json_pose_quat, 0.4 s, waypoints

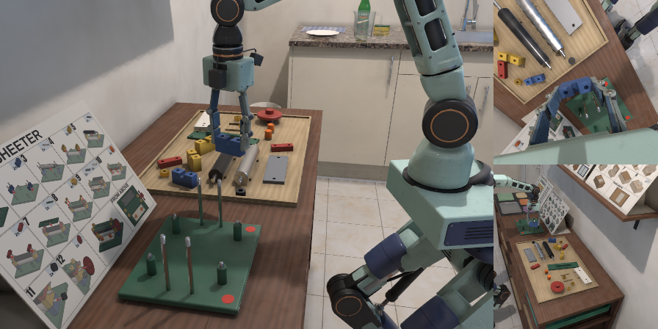R 503 -71 183, 0 -1 -100, -79 62 -1, 67. Base. Camera 550 827 548, -8 -90 -44, -100 10 -1
{"arm": {"position": [0.503, -0.071, 0.183], "rotation": [0.003, 0.439, -0.899, 0.005], "gripper": 0.067}, "base": [0.000, 0.000, 0.000]}

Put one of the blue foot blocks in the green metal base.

{"arm": {"position": [0.558, 0.030, 0.196], "rotation": [0.000, 0.593, -0.805, 0.002], "gripper": 0.054}}
